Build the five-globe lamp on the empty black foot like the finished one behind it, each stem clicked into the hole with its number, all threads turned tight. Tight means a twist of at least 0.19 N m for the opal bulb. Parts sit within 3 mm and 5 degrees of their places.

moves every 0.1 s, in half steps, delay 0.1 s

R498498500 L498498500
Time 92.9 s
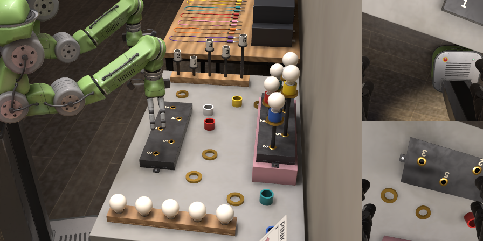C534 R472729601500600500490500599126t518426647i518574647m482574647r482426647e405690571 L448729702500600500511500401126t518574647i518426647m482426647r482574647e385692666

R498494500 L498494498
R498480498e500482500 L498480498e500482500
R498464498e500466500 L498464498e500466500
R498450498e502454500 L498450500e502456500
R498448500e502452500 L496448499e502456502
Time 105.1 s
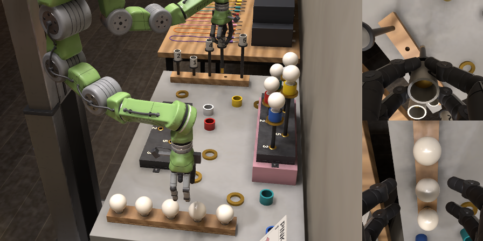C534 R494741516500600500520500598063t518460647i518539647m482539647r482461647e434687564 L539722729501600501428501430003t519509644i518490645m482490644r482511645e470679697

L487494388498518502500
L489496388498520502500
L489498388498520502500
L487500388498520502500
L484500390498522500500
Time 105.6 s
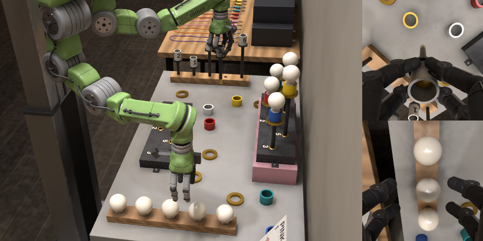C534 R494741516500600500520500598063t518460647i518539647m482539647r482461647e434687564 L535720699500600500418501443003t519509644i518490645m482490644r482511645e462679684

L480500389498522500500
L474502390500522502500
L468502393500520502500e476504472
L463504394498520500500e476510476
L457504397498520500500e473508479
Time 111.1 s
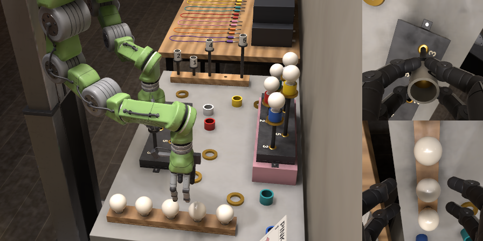C534 R494741516500600500520500598063t518460647i518539647m482539647r482461647e434687564 L469740600501600499401500484003t520509644i518490645m482491644r482511645e435686670

L497536508
hold
L497524508
L497514508
L497504508
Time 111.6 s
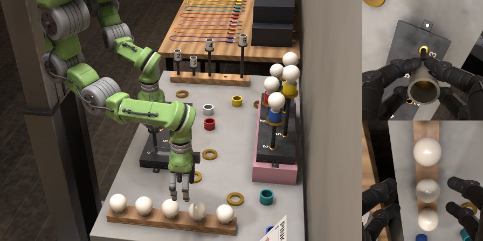C534 R494741516500600500520500598063t518460647i518539647m482539647r482461647e434687564 L469740600501600499401501485003t520509644i518490644m482491644r482512644e435686670

L495496507
L497494506
L497494506
hold
hold
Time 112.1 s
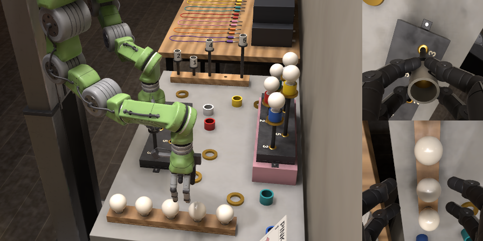C534 R494741516500600500520500598063t518460647i518539647m482539647r482461647e434687564 L469740600500600500401500485003t520509644i518490645m482491644r482511645e435686670

hold
Lt499491496i500518491m500517492r500481491
Lt499501500i500505497m500504498r500494497
Lt499512502i500490501m500489502r500509501
Lt499516502i500485502m500484502r500514502
Lt499516502i500484502m500483502r500516502
L497496504t499509501i500489501m500489501r500510501
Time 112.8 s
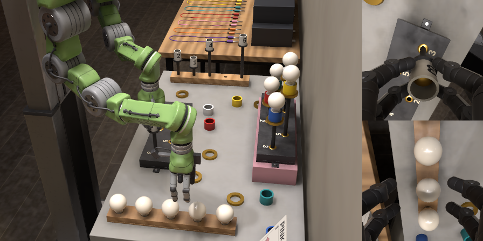C534 R494741516500600500520500598063t518460647i518539647m482539647r482461647e434687564 L468739601500600500401500485026t519522646i518480646m482480646r482520646e435685670

L498480502t499502500i500496500m500496500r500504500
R504500503 L500462502t500499500m500501500e503492496
R516506511e502500498 L500450502i500501500m500501500r500499500e503498492
R532512524e516504501 L502446502i500501500
R552518539e512502500 L513452506e508494487
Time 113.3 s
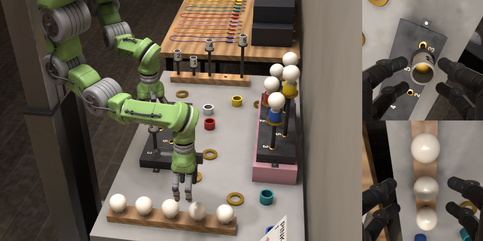C534 R497742518500600500520500598063t518460647i518539647m482539647r482461647e435687564 L468731601500600500401500485036t519526646i518474647m482474647r482526647e435684670

R566524554 L530462515
R573528561 L556476526
R574532563 L576486539
R573538561 L587496551
R571542557 L588502558
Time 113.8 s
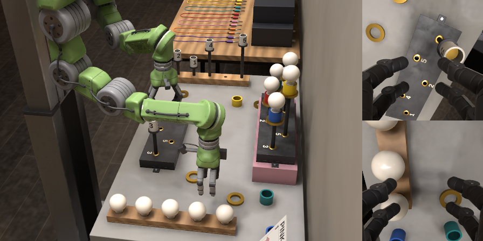C534 R515750532499600500519500598063t518460647i518539647m482539647r482461647e445688565 L482723607500600500401500485036t519526646i518474647m482474647r482526647e438682668

R571552549 L582506565
R566560542 L579508570
R555564532 L574508576
R543562522 L569510581500502498500
R527552511 L562510586
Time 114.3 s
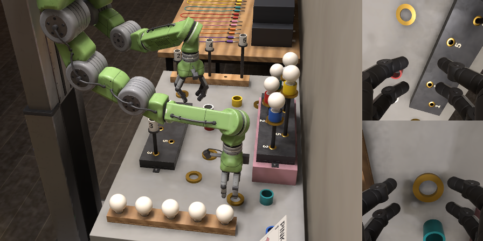C534 R533766543499600500519500598063t518461647i518539647m482539647r482461647e460689566 L505726626500600499401499485036t519526646i518474647m482474647r482525647e444684669

R511538504 L556510589500502498500
R500520502 L547512593500504498500
L542510597
L536508599502504498500
L529508602
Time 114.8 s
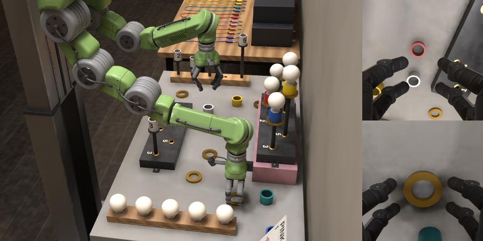C534 R536773544500600500520500598063t518460647i518539647m482539647r482461647e465689565 L519729651500600499401500487036t519526646i518474647m482474647r482525647e448687673

L521508605502504498500
L512508606
L506504605500504500500
L498502605500506500500
L490502606502504498500
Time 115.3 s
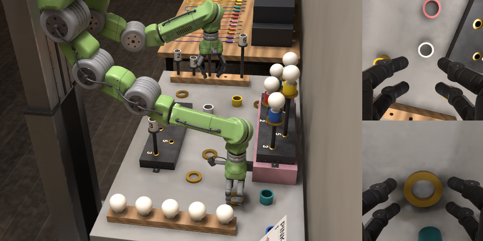C534 R536773544500600500519500598063t518460647i518539647m482539647r482461647e464689565 L524731677500600499400499491036t519526646i518474647m482474647r482525647e449689678

L484502607502504498500
L476502603502504500500
L472500603502504500500
L466500602502504498500
L460498601502504498500
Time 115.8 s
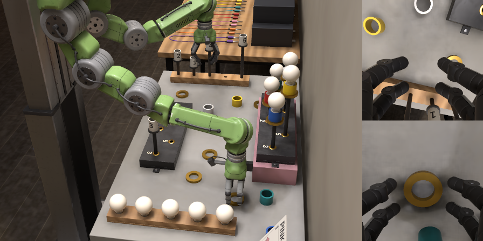C534 R536773544500600500519500598063t518460647i518539647m482539647r482461647e464689565 L519731708500600499400500495036t519526646i518474647m482474647r482525647e449690684

R498498500 L455498598502504500500e493492519
L451498595502504500500e495490519
L446500592502504500500
L442500588502504500500
L439500585502504500500
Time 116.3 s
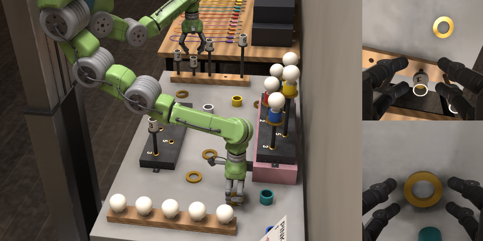C534 R536773544500600500519500598063t518460647i518539647m482539647r482461647e465688565 L506732735500600499400500499036t519526646i518474647m482474647r482525647e447690689

L435502582
L439508571502502500500
L448512556
L466518535
L483520515
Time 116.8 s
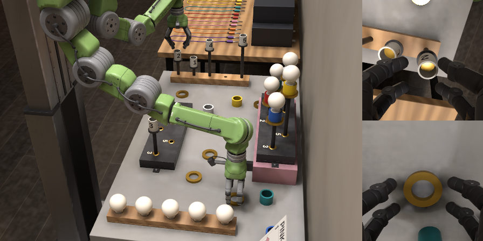C534 R536773544500600500519500598063t518460647i518539647m482539647r482461647e465688565 L491734754501600499400501502036t519526646i518474647m482474647r482525647e445691695

L493514503
hold
L498498500
hold
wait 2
L498498498
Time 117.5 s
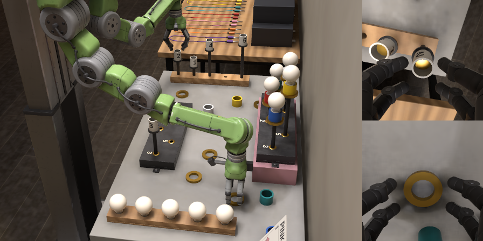C534 R536773544500600500519500598063t518460647i518539647m482539647r482461647e465688565 L490737755500600499400500501036t519526646i518474647m482474647r482525647e444693696

L497498495
hold
hold
hold
R500506500
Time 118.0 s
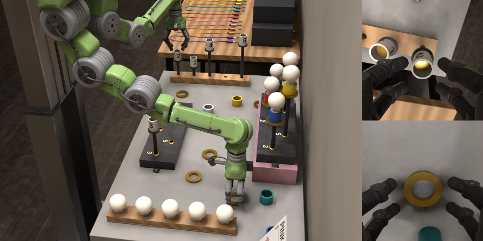C534 R536773544500600500519500598063t518460647i518539647m482539647r482461647e465688565 L490736754500600500400500501036t519526646i518474647m482474647r482525647e444693695

R500516500
R500520500
R500522500
R498516500
R496510499
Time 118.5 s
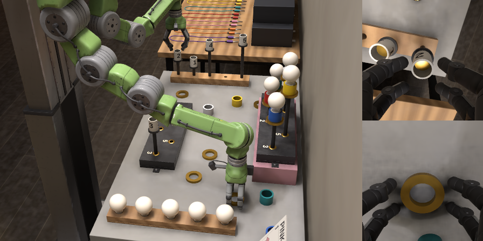C534 R537777544500600500519500598063t518460647i518539647m482539647r482461647e467687565 L490736755500600499400500501036t519526646i518474647m482474647r482525647e444693695

R496508499
hold
hold
Rt500503500i500497500m500497500r500503500
Rt500509500i500492500m500492500r500508500
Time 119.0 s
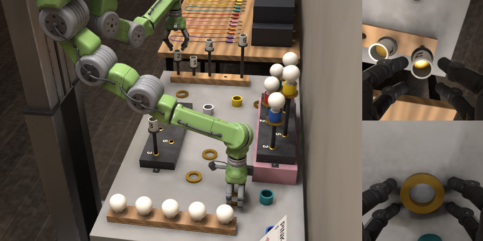C534 R537777544500600500519500598063t518461647i518539646m482539646r482461646e467687565 L489736755500600499400500501036t519526646i518474647m482474647r482525647e444693695

Rt500512500i500488500m500488500r500512500
Rt500512500i500488500m500488500r500512500
Rt500506500i500489500m500490500r500511500
Rt500501499i500501500m500495500r500505500
Rt500503499i500498500m500498500r500501500
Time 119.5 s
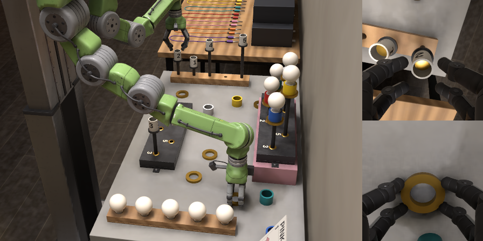C534 R537777544500600500520500598045t518470647i518531647m482529647r482472647e468687565 L490737755500600499400500501036t519526646i518474647m482474647r482525647e444693695

Rt500508498i500493498m500493498r500507498
Rt500512497i500486497m500487497r500512497
Rt500513497i500483496m500484496r500515496
Rm500484496
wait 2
R494506499
R492494499
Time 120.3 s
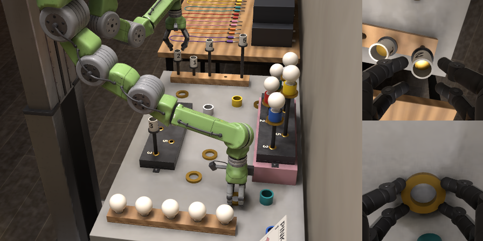C534 R537777544500600500519500598042t519472646i518530646m482528646r482474646e467687565 L489737755500600499400500501036t519526646i518474647m482474647r482525647e444693695

R489482502
R482468513
R465462526
R448454542 L496498501500502500500
R436446552
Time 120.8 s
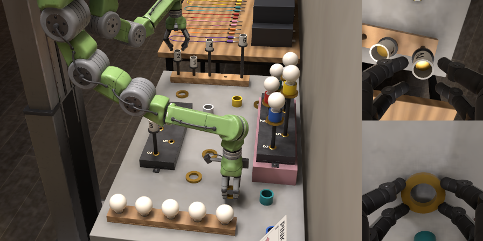C534 R532771548500600500520500598042t519472647i518530646m482528646r482474646e460691568 L490736754500600500400500502036t519526646i518474647m482474647r482525647e444693695

R433442558 L498500500500500500500
R433442558
R435440558
R436440556
R436436554
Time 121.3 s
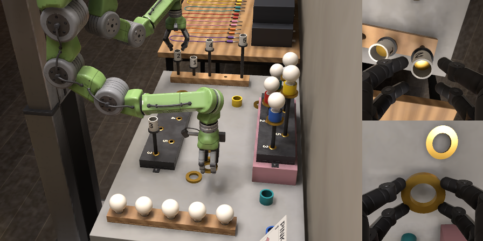C534 R514755564501600499520500598042t519472647i518530646m482528646r482474646e439695576 L490737755500600499400500502036t519526646i518474647m482474647r482525647e444693696

R438436554
R438434554
R438432554
R438432552
R436436552
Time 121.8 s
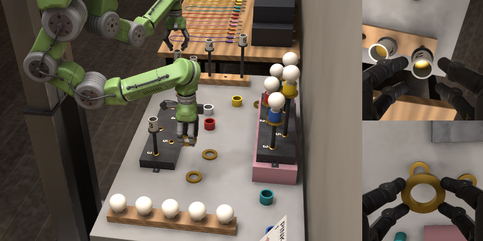C534 R498737579501600499520500598042t519472647i518530646m482528646r482474646e423691581 L490737755500600499400500502036t519526646i518474647m482474647r482525647e444693696

R432442553
R428450555
R422464556
R420478555
R429496547
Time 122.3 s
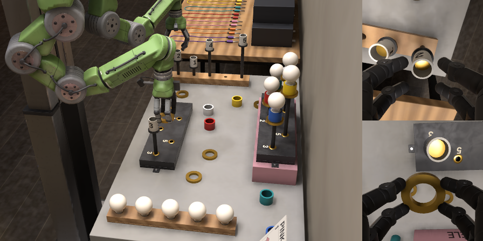C534 R479724594501600499520500598042t519472647i518530646m482528646r482474646e408685580 L490737755500600499400500502036t519526646i518474647m482474647r482525647e444693696

R445510535
R466520521
R484522509
R495514503
hold
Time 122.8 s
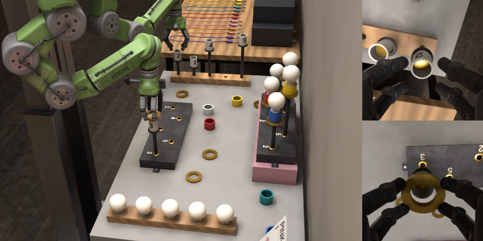C534 R469728601500600500520500598042t519472647i518530646m482528646r482474646e399688577 L489737755500600500400500502036t519526646i518474647m482474647r482525647e444693696

hold
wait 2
R498500498
R497502495
hold
hold
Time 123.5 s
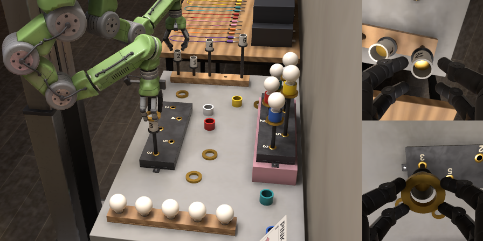C534 R468728600500600500520500598042t519472647i518530646m482528646r482474646e399688577 L490737755500600499400500502036t519526646i518474647m482474647r482525647e444693696

hold
R500500498 L500506498
R503504496 L501518496
R500508498 L501530496
R500512498 L498536498
R498514498 L498534498
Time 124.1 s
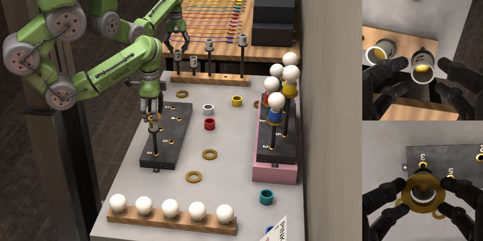C534 R469729600500600500520500598042t519472647i518530646m482528646r482474646e399689577 L490740754500600499400500502036t519526646i518474647m482474647r482525647e444695695

R498516500 L498528500
R498524500 L498518500
R498532498 L498510498
R498534498 L498504498
R498530498
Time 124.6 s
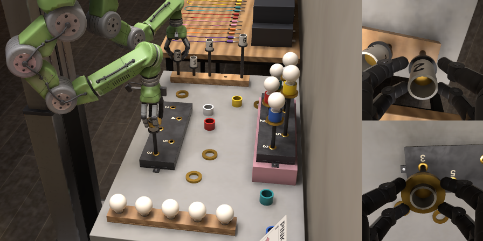C534 R469735600500600500520500598042t519472647i518530646m482528646r482474646e398692576 L490747754500600499400500502036t519526646i518474647m482474647r482525647e444698694

R498522500
R498514500
hold
hold
hold
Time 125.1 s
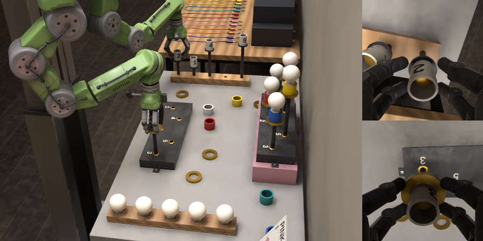C534 R469741600500600500520500598042t519472647i518530646m482528646r482474646e398695576 L490748754500600499400500502036t519526646i518474647m482474647r482525647e443698694

Rt499508498i501488497m501488497r501510497 Lt500498500i500503500m500503500r500497500
Rt500503499i500496499m500496499r500504499 Lt500492500i500508500m500508500r500492500
Rt500499500i500501500m500501500r500499500 Lt500488500i500512500m500512500r500488500
R498496498t500499500i500501500m500501500r500499500 Lt500488500i500512500m500512500r500488500
R498480498t500498500i500502500m500502500r500498500 Lt500497499i500505498m500505498r500495498
R498462500t500498500i500502500m500502500r500498500 Lt500492497i500513495m500513495r500487495
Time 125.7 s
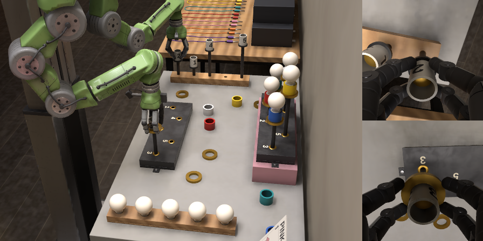C534 R469740600500600500520500598046t519470647i518532646m482530646r482472646e398695576 L490748754500600499400500502012t519514647i518486647m482485647r482514647e443698694

R498448500t500494500i500506500m500506500r500493500 Lt500486493i500520490m500521490r500479490
R500444498t500494500m500506500r500492500 Lt500483492i500523489m500524489r500476489
R509452495i500503500 Li500522489r500478489
R524466488 Lt499487494
R549478474
